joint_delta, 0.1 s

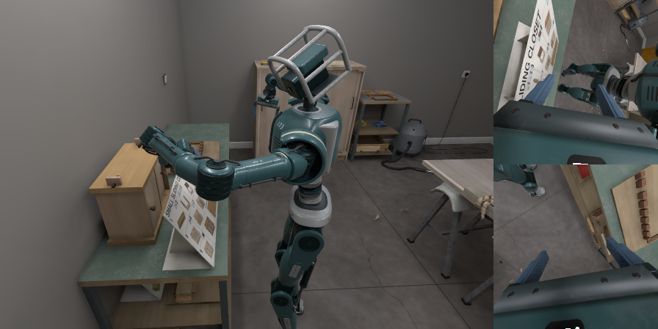R joints 104 112 -76 134 102 -105 -67, 244 -429 335, 16 0 -99, 99 0 16, 110. L joints 105 53 -99 91 140 -85 -31, 435 174 349, -30 -59 -75, -84 -21 50, 80. Torso joints 503. Base. Camera 62 992 840, 17 -86 -49, -98 -20 0

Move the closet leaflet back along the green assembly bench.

R500500500501500500500500 L500503502507502500504500 B500500500
